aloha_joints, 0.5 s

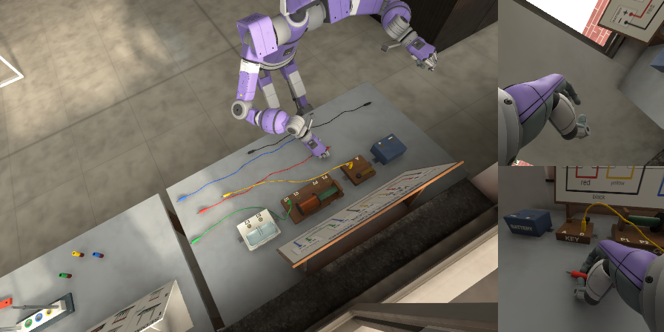R joints 54 34 -30 104 40 -58 47, 558 -105 -3, 2 52 -86, 100 -4 0, 3, tips 18 33 106, 18 57 108, 7 43 74, -10 40 66. L joints 58 75 -17 128 26 -66 35, 552 370 245, 50 40 -77, -87 16 -47, 14, tips 17 -27 107, 18 -67 108, 6 -44 74, -10 -40 66. Torso joints 358. Base. Camera 1036 -616 1158, -45 12 -88, 46 88 -12
[1.019, 1.312, -0.305, 2.240, 0.453, -1.156, 0.607, 0.14, 0.017, -0.027, 0.107, 0.018, -0.067, 0.108, 0.006, -0.044, 0.074, -0.010, -0.040, 0.066, 0.941, 0.602, -0.527, 1.818, 0.703, -1.009, 0.823, 0.03, 0.018, 0.033, 0.106, 0.018, 0.057, 0.108, 0.007, 0.043, 0.074, -0.010, 0.040, 0.066, 0.358, 0.000, 0.000, 0.000]

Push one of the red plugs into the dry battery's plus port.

[1.020, 1.312, -0.305, 2.240, 0.454, -1.156, 0.606, 0.14, 0.017, -0.026, 0.107, 0.018, -0.067, 0.108, 0.006, -0.044, 0.074, -0.010, -0.040, 0.065, 0.983, 0.615, -0.508, 1.879, 0.727, -1.095, 0.856, 0.01, 0.018, 0.036, 0.105, 0.019, 0.055, 0.106, 0.007, 0.043, 0.068, -0.010, 0.040, 0.061, 0.358, 0.000, 0.000, 0.000]
